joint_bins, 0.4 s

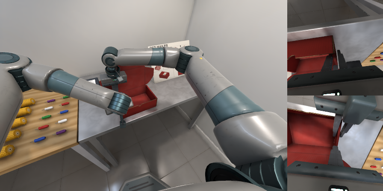R joints 93 15 -89 96 89 -85 71, 602 33 92, 9 10 -99, -18 98 9, 0. L joints 99 12 -110 129 -125 94 -50, 543 30 49, 61 11 -78, -18 98 -1, 20. Torso joints 659. Base. Camera 129 -22 529, 69 -18 -70, -26 -97 0

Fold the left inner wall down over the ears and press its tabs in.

128 128 128 128 128 128 128 0 128 128 128 128 128 128 128 39 128 128 128 128
